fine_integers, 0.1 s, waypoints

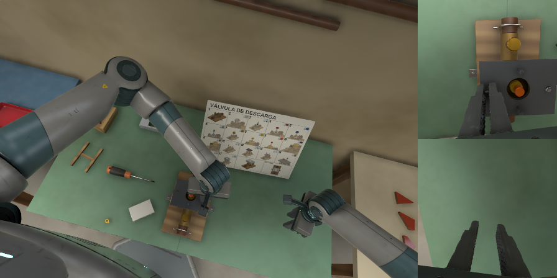R 427 -435 148, 0 0 -100, 99 -12 0, 31. L 385 -127 140, -1 0 -100, -26 97 0, 8. Base. Camera 165 -131 1037, 45 8 -89, 36 -93 10
42680,-43461,14754,23532,20764,-56,3052,38499,-12694,13977,4092,-31073,44,760,0,0,0

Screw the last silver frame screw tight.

42700,-43389,14780,23578,20800,49,3052,38558,-12688,14008,-11713,-29100,-34,33,-22,-33,-3
